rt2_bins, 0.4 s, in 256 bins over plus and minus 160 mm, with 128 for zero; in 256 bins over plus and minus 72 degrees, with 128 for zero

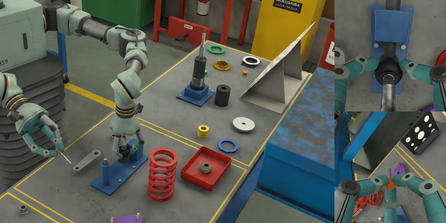R 592 -180 243, 90 8 -44, -40 -26 -88, 8, tips 0 -11 146, 10 7 146, -11 6 146. L 588 75 86, 0 0 -100, 72 69 0, 36, tips 0 23 146, 24 -14 146, -23 -14 146. Base. Camera 1343 -671 995, -51 64 -57, 75 66 7

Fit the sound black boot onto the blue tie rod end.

0 128 128 128 128 128 128 255 128 128 128 129 127 127 129 128 127 128 128 157 128 128 128 178 128 138 131 140 122 132 117 121 132 128 128 128
